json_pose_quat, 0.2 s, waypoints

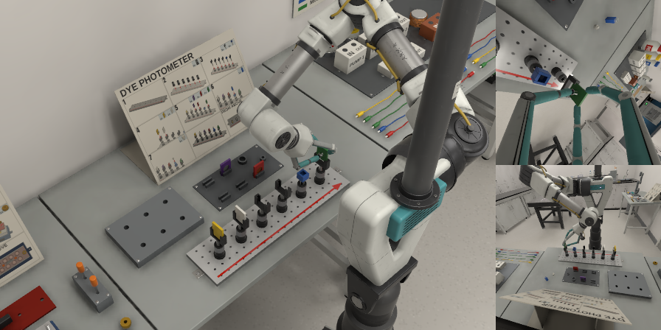R 384 -206 148, 5 -67 -74, 6 -74 68, 35, tips 0 -22 199, 22 11 200, -22 10 200. Base. Camera -378 707 1406, 51 -43 -75, -65 -76 0
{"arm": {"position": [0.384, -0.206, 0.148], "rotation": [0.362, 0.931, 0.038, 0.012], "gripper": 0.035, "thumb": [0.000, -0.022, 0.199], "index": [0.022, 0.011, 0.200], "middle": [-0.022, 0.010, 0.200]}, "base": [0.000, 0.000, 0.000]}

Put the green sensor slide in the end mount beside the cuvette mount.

{"arm": {"position": [0.384, -0.206, 0.134], "gripper": 0.020, "thumb": [0.000, -0.023, 0.199], "index": [0.012, 0.009, 0.198], "middle": [-0.012, 0.009, 0.198]}}
